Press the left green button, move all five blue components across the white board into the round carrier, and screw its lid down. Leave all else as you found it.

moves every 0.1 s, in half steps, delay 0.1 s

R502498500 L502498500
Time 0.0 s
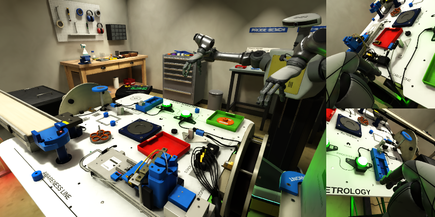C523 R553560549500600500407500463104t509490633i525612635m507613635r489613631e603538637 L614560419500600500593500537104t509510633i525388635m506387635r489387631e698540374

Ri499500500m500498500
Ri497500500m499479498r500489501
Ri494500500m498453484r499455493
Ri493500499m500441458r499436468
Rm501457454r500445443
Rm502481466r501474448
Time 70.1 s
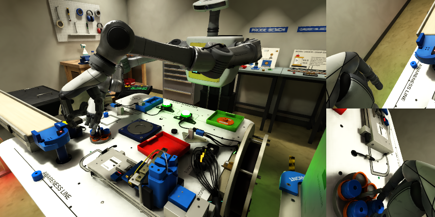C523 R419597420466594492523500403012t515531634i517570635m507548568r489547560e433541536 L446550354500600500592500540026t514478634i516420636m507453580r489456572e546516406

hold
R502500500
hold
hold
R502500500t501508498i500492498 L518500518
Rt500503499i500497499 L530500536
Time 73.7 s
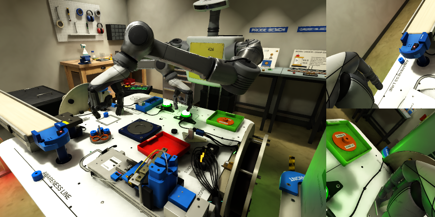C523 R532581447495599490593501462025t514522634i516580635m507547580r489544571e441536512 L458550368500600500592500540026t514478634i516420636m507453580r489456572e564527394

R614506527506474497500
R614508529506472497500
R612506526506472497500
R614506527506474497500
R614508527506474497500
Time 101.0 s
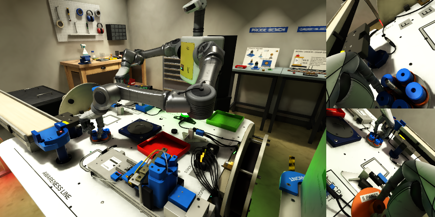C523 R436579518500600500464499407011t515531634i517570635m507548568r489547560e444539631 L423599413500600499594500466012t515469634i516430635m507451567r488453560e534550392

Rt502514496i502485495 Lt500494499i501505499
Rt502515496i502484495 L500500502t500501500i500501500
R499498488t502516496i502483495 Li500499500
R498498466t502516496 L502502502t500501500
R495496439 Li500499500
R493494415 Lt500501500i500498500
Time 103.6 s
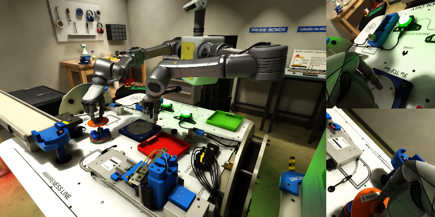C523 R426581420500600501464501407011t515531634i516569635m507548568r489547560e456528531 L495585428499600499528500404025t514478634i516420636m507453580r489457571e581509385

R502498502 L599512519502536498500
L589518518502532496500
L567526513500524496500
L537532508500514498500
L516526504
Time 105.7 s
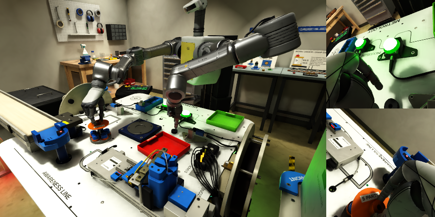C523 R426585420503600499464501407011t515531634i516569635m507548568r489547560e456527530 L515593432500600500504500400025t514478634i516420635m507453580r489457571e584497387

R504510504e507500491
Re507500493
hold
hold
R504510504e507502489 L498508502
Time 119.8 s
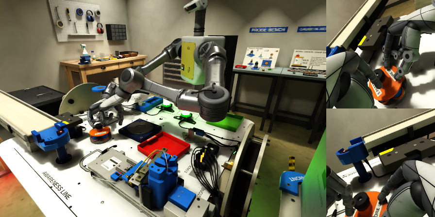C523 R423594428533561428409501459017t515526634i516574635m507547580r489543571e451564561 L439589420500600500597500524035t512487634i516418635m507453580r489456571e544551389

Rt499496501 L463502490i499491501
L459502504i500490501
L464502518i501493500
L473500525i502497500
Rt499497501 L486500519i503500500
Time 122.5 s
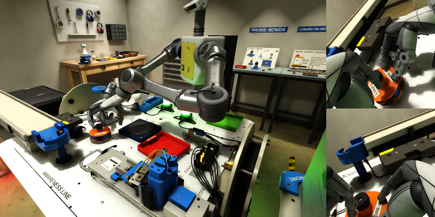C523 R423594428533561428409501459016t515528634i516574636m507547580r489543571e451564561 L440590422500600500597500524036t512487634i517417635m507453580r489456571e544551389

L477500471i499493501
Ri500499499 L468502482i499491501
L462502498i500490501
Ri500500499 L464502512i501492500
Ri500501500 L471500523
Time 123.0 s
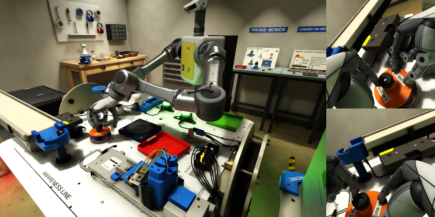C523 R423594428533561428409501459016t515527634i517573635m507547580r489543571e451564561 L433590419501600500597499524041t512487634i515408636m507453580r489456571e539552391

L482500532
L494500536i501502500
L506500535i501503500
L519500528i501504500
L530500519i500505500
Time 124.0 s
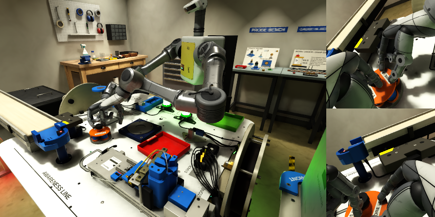C523 R423594429533561428409501459016t515528634i517574635m507547580r489543571e451564561 L440590424500600500597500523037t512487634i517416635m507453580r489456571e543553390

L490502465i498497499
Rt499497501 L477500471i498495500
L468500482i499492500
L462502496i500491501
L462502512i500492500
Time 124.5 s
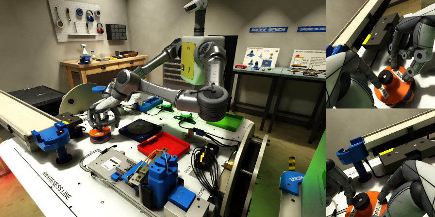C523 R423594428533561428409501459016t515528634i517574635m507547580r489543571e451564561 L435590418500600500597500524038t512487634i515412635m507453580r489456571e541552390

Rt499497501 L469500523i501495501
L481500524
Rt499497501 L492500515i502501501
R498520502t499496501 L497500506i501503500
Li501504500
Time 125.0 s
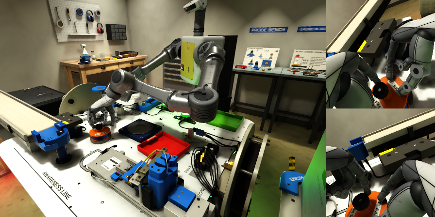C523 R423594428533561428409501459016t515528634i517574635m507547580r489543571e451564561 L431590422500600500597500524041t512487634i516408636m507453580r489456571e536554392

Li500505499
Li500505499
Li500505500
L503500508i501505500
L504498523i501506500e494500501
Rt499496501 L511500531
L521500528i501508500
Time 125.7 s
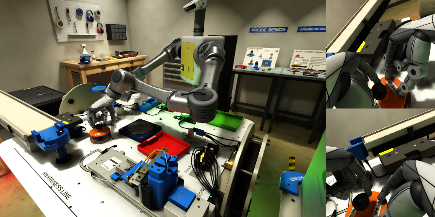C523 R423594428533561428409501459016t515528634i517574635m507547580r489543571e451564561 L431590424500600500597500524040t512487634i516408635m507453580r489456571e535554393

Rt499495501 L530500517
L536500504i500507500
L535500490
L528500479i499502500
L519500474i499499500
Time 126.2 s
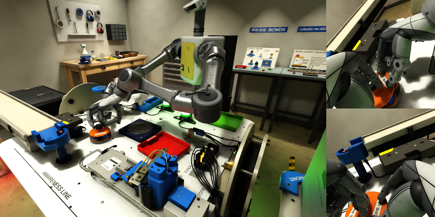C523 R423594428533561428409501459016t515528634i517574635m507547580r489543571e451564561 L439590426500600500597500524036t512487634i517417635m507453580r489456571e542553390

L507500475i499497500
L500492480i499495500
L499480492i499494500
Rt499494500 L488472499i500494500
L468474500i500495500
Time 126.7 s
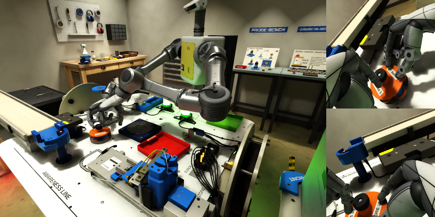C523 R423594428533561428409501459016t515528634i517574635m507547580r489543571e451564561 L440587422500600500597500524038t512487634i516413635m507453580r489456571e544550389

L452478501i500498500
Rt499494501 L445480502
L458484501i500501500
L480490500
hold
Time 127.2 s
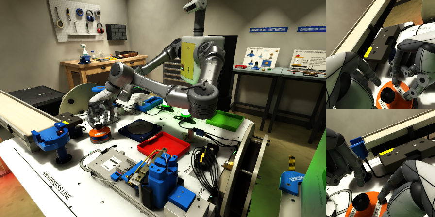C523 R423594428533561428409501459017t515527633i517574635m507547580r489543571e451564561 L429582422501600500597499524039t512487634i516411635m507453580r489456571e534549391

Rt499495502
hold
Rt499495502 Li501499501m500500501
Lt499505501i502493501m499499512
Lt498513501i505485501m498486536
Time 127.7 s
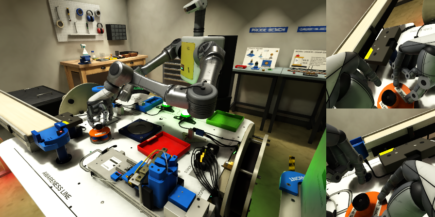C523 R423594428533561428409501459016t515528634i517574635m507547580r489543571e451564561 L430582421500600500597500524041t512488634i517409636m507453583r489456571e534549391

Lt497518500i506483500m499454551
Lt497517498i507484498m501440541
Lm502454518
Lm501474502
Lt500502500m500489500
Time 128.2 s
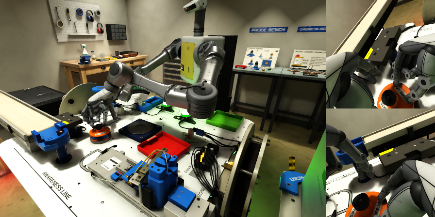C523 R423594428533561428409501459016t515528634i517574635m507547580r489543571e451564561 L430582421500600500597500524102t509509633i525388635m507394635r489456571e534549391

hold
hold
hold
L498500502t501495501i501507501m500504500
Rt499494500 L496502500t501491501i501510501m500507500
L494502499t502489501i500512501m500510500
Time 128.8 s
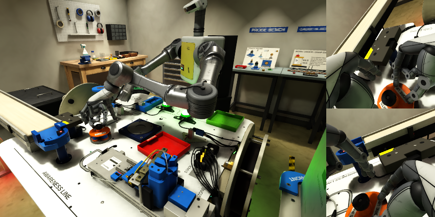C523 R423594428533561428409501459016t515528634i517574635m507547580r489543571e451564561 L429582421500600500597500524097t509505634i526394635m507391636r489456571e534550391

L492502499t502490500i500511500m500511500
Rt499494501 L492502499t502491500i500511500m500511500
L490504499t501491500i500511500m500511500
L488504499t502490500i500511500m500511500
L488508499t502490500i500511500m500511500
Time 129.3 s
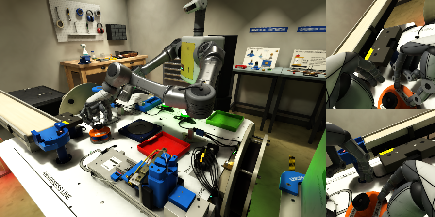C523 R423594428533561428409501459017t515527633i517574635m507547580r489543571e451564561 L427583421501600500597500524064t512490634i526412636m506408636r489456571e532550392

Rt499495502 L492516499t501491500i500505500m500511500
L496526502t501492500i500504500m500505500
L500530500t500497500i500502500m500505500
L500530500t500497500
L500518500t500495499i500504499m500505499r500500499
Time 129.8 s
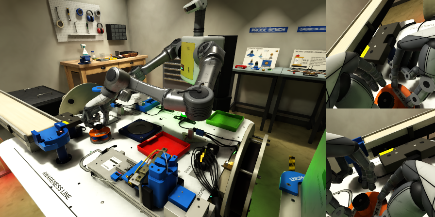C523 R423594428533561428409501459016t515528634i517574635m507547580r489543571e451564561 L426589420501600500597499524045t513480634i526419636m506419636r489456571e532553393

L500506502t500499500i500501500m500501500r500501500
hold
Lt500500501i500500501m500501500r500500501
Lt501496500i500505500m500505500
Lt501492500i500508500m500509500
Lm500505500
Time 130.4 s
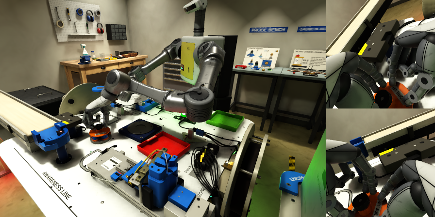C523 R423594428533561428409501459016t515528634i517574635m507547580r489543571e451564561 L426590421500600500597500524037t514476634i526423636m506423635r489457572e532554394

Rt499494501 Lt501495500i500506500m500505500
Lt500500499i500502500m500501500
Lt501490497i499505498m500505498r500500499
Lt502477493i498510497m500510496r500500497
Lt504466487i498516494m500516493
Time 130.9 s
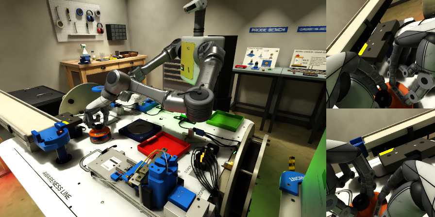C523 R423594428533561428409501459016t515528634i517574635m507547580r489543571e451564561 L426590420500600500597500524024t515470634i525430635m507430635r489457570e532554394

Lt503467488i498516495r500500497
Lt503467488i498517495m499515494r500500497
Lt503467488r500500497
Lt503469488i497516495m499514494r500500497
Lt502472490i498514495m500512495r500499497
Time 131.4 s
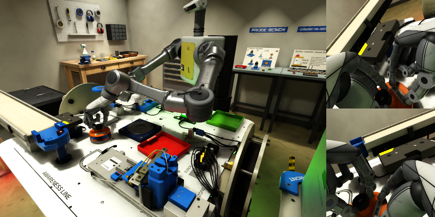C523 R423594428533561428409501459016t515528634i517574635m507547580r489543571e451564561 L426590421500600500597500524023t515470634i526430635m506430635r489456565e532554394

L498500500500506500500t502476492i498512496m500511496r500499497
L498500500500536500500t501478493i498511496m500509496r500499497
L500500502500570500500t501480494i498509497m500508497r500499497
L500500500502590500500t501481494
L498500500502594500500t501481494r500499498
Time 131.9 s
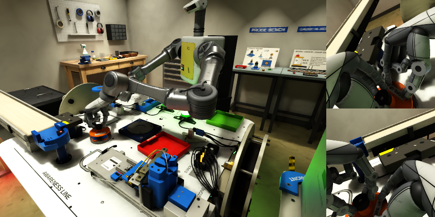C523 R423594428533561428409501459016t515528634i517574635m507547580r489543571e451564561 L426590421501600499598499482024t515470634i526430635m506430635r489455561e534547390

L498500500502594500500t501479493i498511497m500509496r500499499
L498500500502594500500t501477493m500510496
L498498500502594500500t502475492i498512497m500511496
L498498502502594500500t502474491i498513496
Rt499493500 L498498502502596500500t502474492
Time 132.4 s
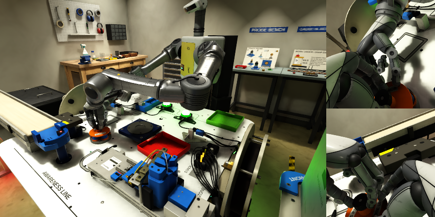C523 R423594428533561428409501459016t515528634i517574635m507547580r489543571e451564561 L426590420500600500546500411023t515470634i526430635m506430635r489454560e523542393

L498498502500590498500t501475492
Rt499493501 L500498504500566498500t501476492i498512496
L500498504500538498500t501478493m500510496
Rt499494502 Lt501478493i498511496m500509496
Lt500479494i499510497
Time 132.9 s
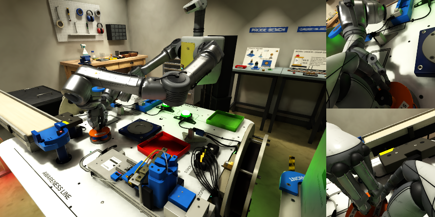C523 R422594428533561428409501459017t515527634i517574635m507547580r489543571e451564561 L426590420500600500507500400023t515470634i526430635m506430635r489454560e510541400

Rt499494501 L500498502500502500500t500480494m500508497
Lt500480494
Rt499494501 Lt500479494
Lt500485496i498507498m500506498
Lt500495499i499503499m500502499
Rt499495502 Lt500501500i500499500m500499500
hold
Li500499500m500499500
L500500502t500500499i500499500m500499500
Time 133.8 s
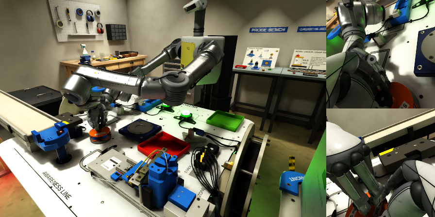C523 R423594428533561428409501459016t515528634i517574635m507547580r489543571e451564561 L426590421500600500506500400028t515473634i526428635m506429635r489454560e510541400

Lt500502500i500497500m500497500
Lt499506500i500493500m500493500r500501503
Lt499507500i500493500m500493500r500502506
Lt499505500m501494500r500502508
Lt500501500r500502507
Lr500501505
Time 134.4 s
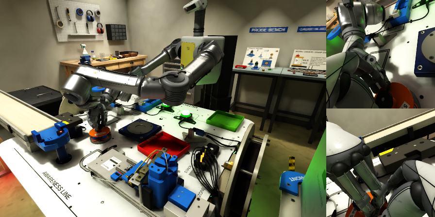C523 R423594428533561428409501459016t515528634i517574635m507547580r489543571e451564561 L426590421500600500506500400042t514479634i526421635m507421635r489456568e510541400

Rt499494500 Lr500500503
Rt499493500
L500500500500494500500
L500500500498460500500
L500500500498426500500
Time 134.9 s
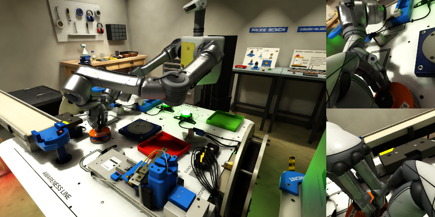C523 R422594428533561428409501459017t515527633i517574635m507547580r489543571e451564561 L426590420500600500517500401042t514478634i526421635m507420635r489456571e513541398

L502500500500406500500e583502457
L502500500500402500500
Rt499494502 L500500500500402502500
Rt499495502 L500500502500402502500
L500500504500402504500
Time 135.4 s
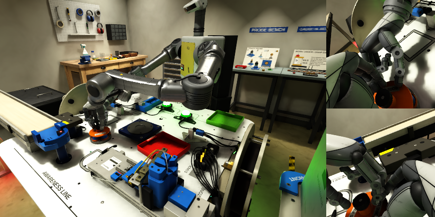C523 R423594428533561428409501459017t515528634i517574635m507547580r489543571e451564561 L426590420502600499586498448042t514478634i526421635m507420635r489456571e531541390

L500500504500402504500
L500500504500402504500
L500502502500408502500t500498500i500501500m500501500
L498502502500440502500t501495500i500505500m500505500
Rt499494501 L496500502t501492500i500508500m500508500
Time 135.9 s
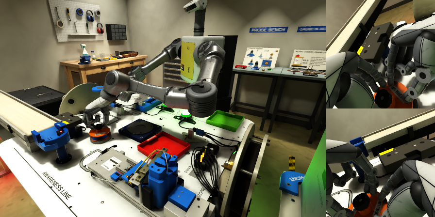C523 R423594428533561428409501459016t515528634i517574635m507547580r489543571e451564561 L426590421500600501597500522039t514477634i526422635m507422635r489456571e533549392

hold
Lt501492498i499503499m500503499r500500499
Rt499494501 Lt502481494i498507498m499506497r500500497
L498500502498504500500t503469489i498512496m499512495
L498498500500524500500t503468488i498513496m499513495r500500497
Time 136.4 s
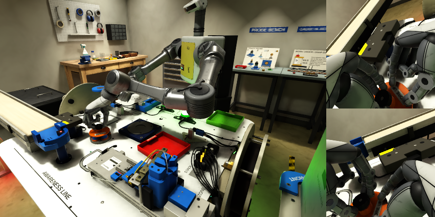C523 R423594428533561428409501459016t515528634i517574635m507547580r489543571e451564561 L426590421500600500597500523025t515470633i525429634m506429634r489456569e532550392

Rt499493501 L498498500500544500500t503468488i498515496m500513495r500500497
L498498500500556500500t503468488r500500497
L498498500500560500500t503468488r500500497
L498498502502566500500t503468488i499515495r500499497
L498498502502570500500t502469488r500499497
